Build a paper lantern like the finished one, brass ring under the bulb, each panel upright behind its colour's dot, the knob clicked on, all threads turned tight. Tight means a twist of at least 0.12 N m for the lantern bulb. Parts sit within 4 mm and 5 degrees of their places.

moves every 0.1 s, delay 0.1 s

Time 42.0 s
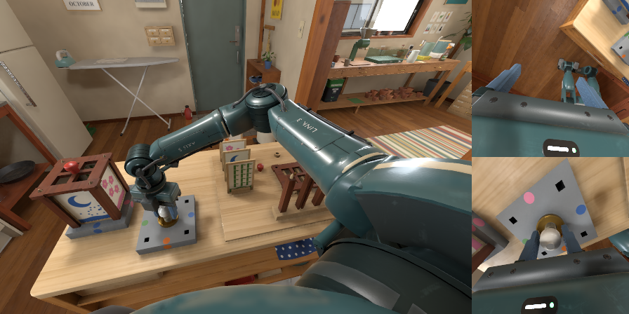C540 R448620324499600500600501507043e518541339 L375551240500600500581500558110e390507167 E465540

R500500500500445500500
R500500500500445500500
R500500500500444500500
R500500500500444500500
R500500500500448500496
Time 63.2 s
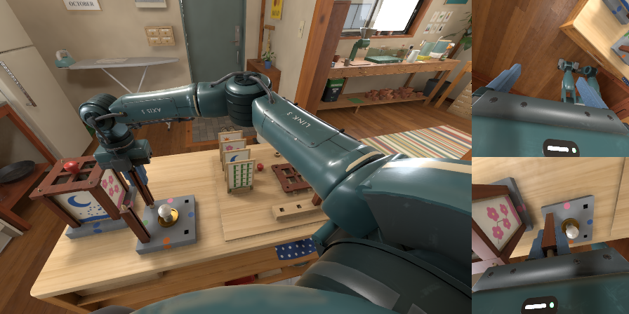C540 R432596335499600500598501521020e507535334 L375551240500600500581500558110e390507167 E465540

R500506500
R500505500
R500505500
R500506500
R500506501
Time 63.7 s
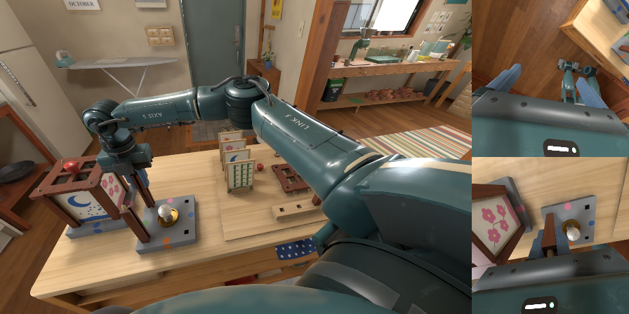C540 R432599335499600500598501521020e507536334 L375551240500600500581500558110e390507167 E465540

R500505501
hold
R500501500
hold
hold
R500501500500500500512
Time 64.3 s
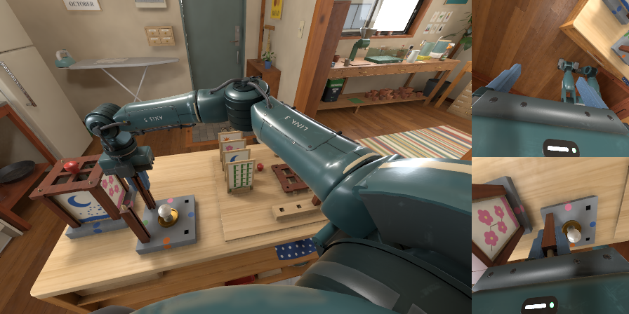C540 R432601335499600500598501521020e507537334 L375551240500600500581500558110e390507167 E465540

hold
hold
hold
R500494500
R500482500
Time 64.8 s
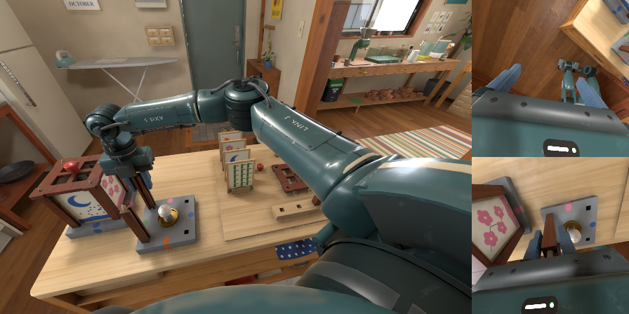C540 R432601335499600500598501521032e507537334 L375551240500600500581500558110e390507167 E465540

R499466500e500480498
R499452500e499472496
R502444500e502470496
R506441501e505472497
R518448503500500500503
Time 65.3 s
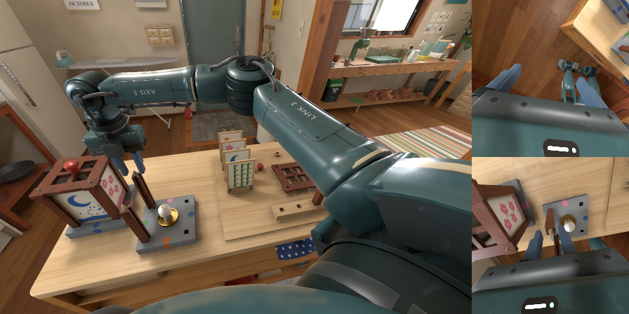C540 R432579335499600500598501521032e508523332 L375551240500600500581500558110e390506167 E465540

R535461504
R551476504500500499504
R561489503
R565499502
R566504501499500500500
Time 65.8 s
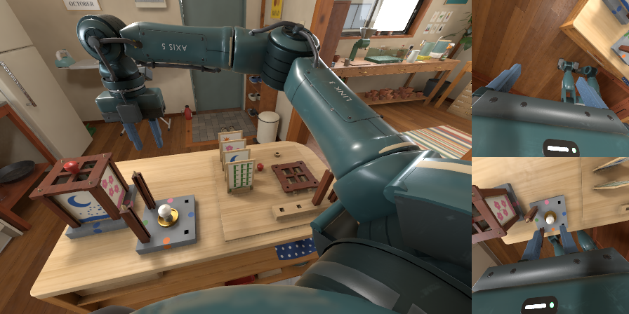C540 R455564337499600501598500521036e533518339 L375551240500600500581500558110e390507167 E465540

R567506501
R567507501
R567507501
R567507501
R566507501e563513481
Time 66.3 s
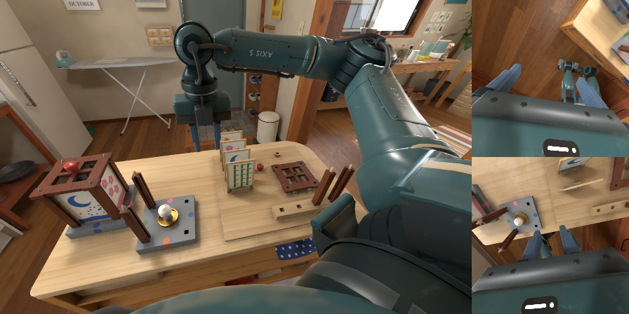C540 R487566337499600500598501521036e562522339 L375551240500600500581499558110e390507167 E465540

R567508502
R566508501
R566509501
R567510501
R566511501
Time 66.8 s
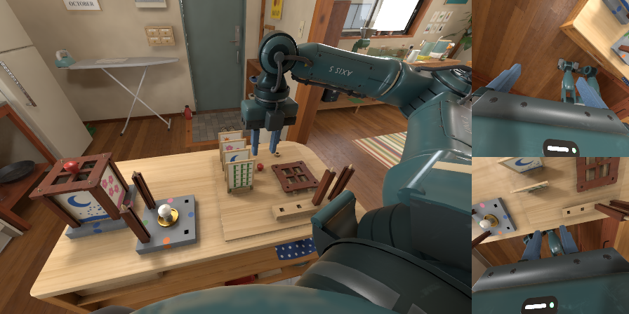C540 R525571338499600500598501521036e599536321 L375551240500600500581500558110e390507167 E465540

R566513501
R566515500
R561514499
R552512500e520513456
R539511501e513502466
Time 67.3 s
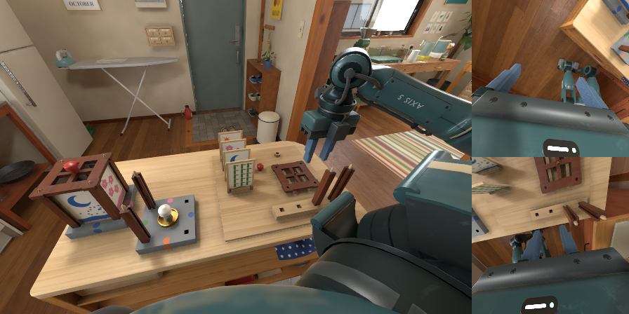C540 R558577338499600500598501521036e617548295 L375551240500600500581500558110e390507167 E465540

R525512500e508494476
R512509500500500499500e506493485
R505505500
hold
hold
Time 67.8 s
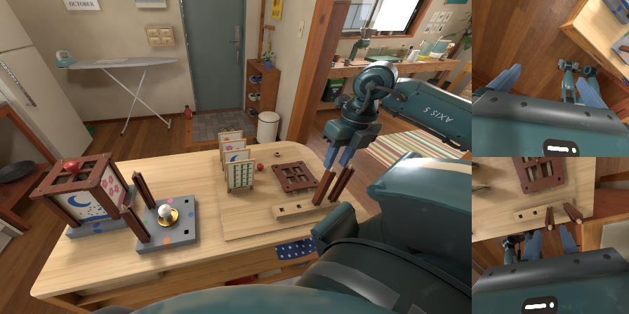C540 R567581338500600500598500521036e619546288 L375551240500600500581500558110e390507167 E465540

hold
R499512501
R499524501500501500496
R500533500
R500535500500501500494
